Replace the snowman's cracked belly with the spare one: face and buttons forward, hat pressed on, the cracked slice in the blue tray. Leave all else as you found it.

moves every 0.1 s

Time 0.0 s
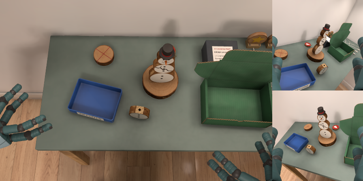C569 R555648274460529587591522534112t519434631i519566631m481566631r481434631e602703216 L434661302575507566564468430112t519566631i519434631m481434631r481566631e370718226

R500500499 L500500499
B503497502
B512491508
R501500500 B523483517
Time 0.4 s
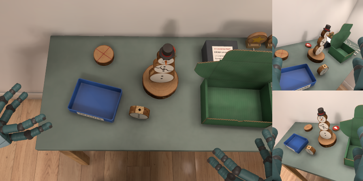C569 R555647275459529587591522535112t519434631i519566631m481566631r481434631e603703220 L433661302574507567565468431112t519566631i519434631m481434631r481566631e371718226

B534475525
B543469530
L502500502 B548465533
B550464535
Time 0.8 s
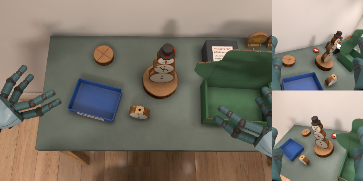C569 R560648304451529582587522544112t519434631i519566631m481566631r481434631e612703247 L437661319567507574571468438112t519566631i519434631m481434631r481566631e380718234

B548465534
B543469531
B535474525
B526481518
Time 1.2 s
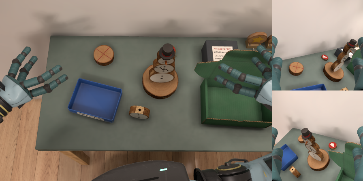C569 R562648327445529578583523551112t519434631i519566631m481566631r481434631e619703278 L438662332561507579576468443112t519566631i519434631m481434631r481566631e388718244

B514490510
R498498496
hold
hold
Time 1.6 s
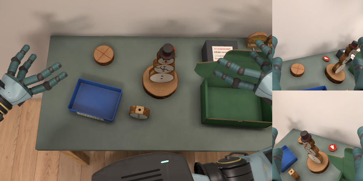C569 R561648330443529577582522552112t519434631i519566631m481566631r481434631e619703284 L437661333560507580577468445112t519566631i519434631m481434631r481566631e390719246

hold
hold
hold
hold
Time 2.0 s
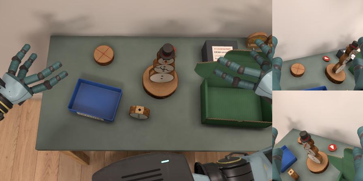C569 R562648331443529577582522552112t519434631i519566631m481566631r481434631e619703284 L437661334560507580577468445112t519566631i519434631m481434631r481566631e390718246

hold
hold
hold
R500495503492504502500t500506500i500494500m500494500r500506500 L508502502492501497500t500494500i500506500m500506500r500494500
R501490507484509504500t500512500i500488500m500488500r500512500 L516505505483502494500t500488500i500512500m500512500r500488500
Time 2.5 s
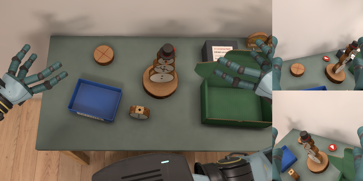C569 R562648331443529577582523552112t519434631i519566631m481566631r481434631e620702284 L437661334560507580577468445112t519566631i519434631m481434631r481566631e390718246

R501488510476515507500t500512500 L525507508474502491500t500488500i500512500m500512500r500488500
R500489512473519508500t500511500i500489500m500489500r500511500 L529509509468502489500t500489500i500511500m500511500r500489500
R498493511471521510500t500511500i500489500m500489500r500511500 L532510509465500488500t500489500i500511500m500511500r500489500e495469535
R496498510471523511500t500511500i500489500m500489500r500511500 L532510509463499488500t500489500i500511500m500511500r500489500
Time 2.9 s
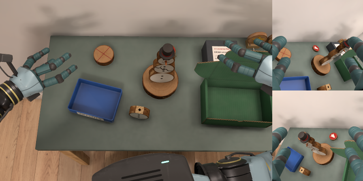C569 R562645335455549575587542525085t519450631i519551632m481551632r481449632e625682280 L447665337564526572570442458086t519550631i519448631m481448631r481552631e386708254

R493503509471524512500t500511500i500489500m500489500r500511500 L532510508462497488500t500489500i500511500m500511500r500489500
R490507508472525513500t500511500i500490500m500490500r500511500 L532510508462496489500t500489500i500511500m500511500r500489500
R487511507474526514500t500504500i500490500m500490500r500510500 L532511507462494489500t500489500i500511500m500511500r500489500
R484514507475526514500t500504500i500496500m500496500r500504500 L532512507463492490500t500494500i500511500m500511500r500489500
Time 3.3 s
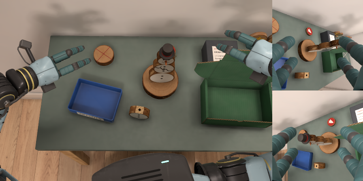C569 R559647338467567566581556484061t519463631i519539632m481539632r481461632e625665278 L458669340566546559562422491060t519537631i519461631m481461631r481539631e389700268

R481516508476526514500t500503500i500496500m500496500r500504500 L532514506463490490500t500495500i500505500m500505500r500495500
R478518509476526515500t500505499i500495499m500495499r500505499 L532515506463489491500t500497500i500505500m500505500r500495500
R474519510477527516500t500511498i500484497m500484497r500517497 L532516507463488491500t500493498i500509498m500509498r500491498
R471519510477527516500t500504499i500494499m500494499r500505499 L532517508464487492500t500499500i500502500m500502500r500498500
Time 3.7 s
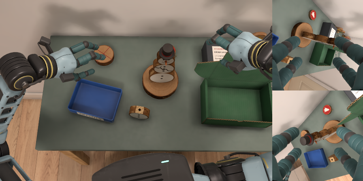C569 R554652340472578556564559450053t519466631i519535631m481535631r481465631e621652277 L467674342566559545553420527049t519532631i519467631m481467631r481533631e395695279

R468518512478527517500t500498500i500502500m500502500r500498500e480467510 L532519509464486493500i500501500m500501500r500499500
R466518513478527517500 L533520509465484493500
R465516514478526518500 L534521510465483494500
R464515515478526519500 L534522511465482495500
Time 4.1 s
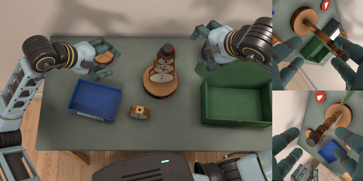C569 R542660345473587542529549417051t519466631i519534631m481534631r481467631e614641281 L479681345566570527537439570045t519531631i519470631m481470631r481530631e404693288

R465512516477525519500 L535523512465482495500
R466510516477525520500 L536524513466481496500e536500521
R469508515476524520500 L536523514467481496500
R473506513476522520500 L535522514468481497500
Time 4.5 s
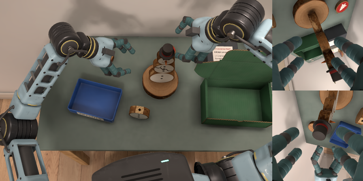C569 R530664350464589527494527404052t519466631i519534631m481534631r481466631e606634287 L491689350565575511517471594046t519531631i519470631m481470631r481530631e415692295

R480504509478518517500 L531518513473483498500
R486502505482514514500 L525514510478486499500
R492500502489509509500 L516508506487491499500
hold
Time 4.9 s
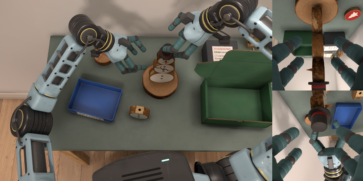C569 R525665353453587515474502403052t519466631i519534631m481534631r481466631e603634291 L500695354565576501500499600046t519531631i519470631m481470631r481530631e424691299

R498499499498502502500
hold
hold
R500499499
hold
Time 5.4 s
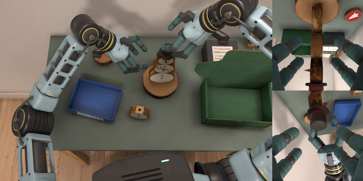C569 R525665353452586514472500404052t519466631i519534631m481534631r481466631e603634291 L501695354566575501499500600046t519531631i519470631m481470631r481530631e425691299

hold
R499498497 L499498498
hold
L499498498
L499499498
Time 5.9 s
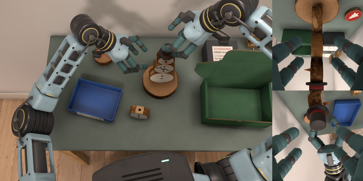C569 R525665353452586514472500404052t519466631i519534631m481534631r481466631e603634291 L501695354566575501499500600046t519531631i519470631m481470631r481530631e425691299

hold
hold
R496506499t500503500i500496500m500496500r500504500 L509505498t500498500i500501500m500501500r500499500
R493513500501499501500t500509499i500487498m500487498r500513498 L518510497
R491518500t500504500i500494500m500494500r500506500 L526514497500499500500
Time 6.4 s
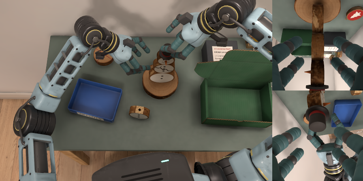C569 R524666353452586514472500404046t519469631i519531631m481531631r481469631e603634291 L503696353566575501499500600044t519530631i519470631m481470631r481530631e426691300

R490519501t500499500i500501500m500501500r500499500 L529516498
R489519501500500500500t500496501i500505501m500505501 L529516499
R489517501e496503509 L526515499
R491514501 L521512499
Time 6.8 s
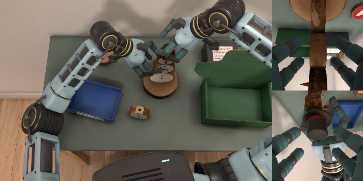C569 R520673354451586514473500404047t519468631i519531631m481531631r481469631e602635293 L514702353566575501498500600043t519530631i519470631m481470631r481530631e431693300

R493511501 L516509499
L510505499
hold
R498500498
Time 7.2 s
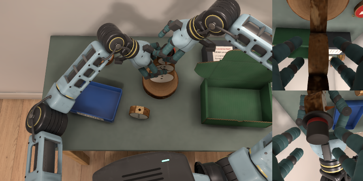C569 R519676354451586514473500404047t519468631i519531631m481531631r481469631e601635294 L517704353566575501498500600043t519530631i519470631m481470631r481530631e434694301

Rt500505500i500495500m500495500r500504500 Lt500494500i500505500m500505500r500495500
hold
Rt500505500i500495500m500495500r500504500 Lt500494500i500505500m500505500r500495500
Rt500505500i500495500m500495500r500504500 Lt500494500i500505500m500505500r500495500
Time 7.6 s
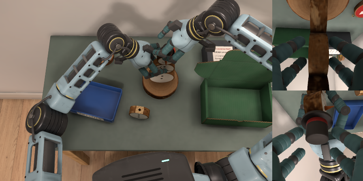C569 R519676354451586514473500404038t519473631i519527631m481527631r481472631e601635294 L517704353566575501498500600032t519523631i519475631m481475631r481525631e434694301

Rt500505500i500495500m500495500r500504500 Lt500494500i500505500m500505500r500495500
Rt500505500i500495500m500495500r500504500 Lt500494500i500505500m500505500r500495500
Rt500505500i500495500m500495500r500504500 Lt500494500i500505500m500505500r500495500
Rt500501500i500495500m500495500r500504500 Lt500499500i500502500m500505500r500495500
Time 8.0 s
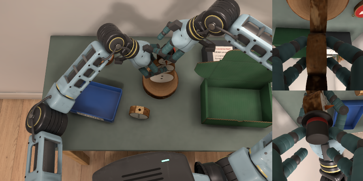C569 R519676354451586514473500404029t519477631i519523631m481522631r481476631e601635294 L517704353566575501498500600023t519518632i519479632m481480631r481520631e434694301

Ri500499500m500495500r500504500 Li500501500m500501500r500494500
Rm500495500r500504501 Lt500488495i500517494m500516494r500484494
Rm500495500r500504500 Lt500477489i500533484m500531484r500469484
Rm500495500r500504500 Lt500470483i500543473m500542473r500459473
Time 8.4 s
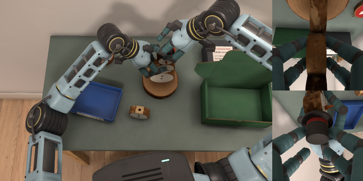C569 R519676354451586514473500404030t519477631i519523632m481516631r481481631e601635294 L517704353566575501498500600020t519516631i519480631m481481631r481517631e434694301

Rm500495500r500505500 Li500542473
Rm500495500r500505500 Lt500472485r500461474
Rm500495500r500505500
Ri500499500m500495500r500505500
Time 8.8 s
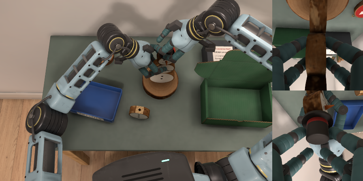C569 R519676354451586514473500404030t519477631i519523632m481511631r481486631e601635294 L517704353566575501498500600019t519516630i519480631m481482631r481517631e434694301

Rm500495500r500505500
Rm500495500r500505500
Rm500496500r500505500
Rm500497500r500505500
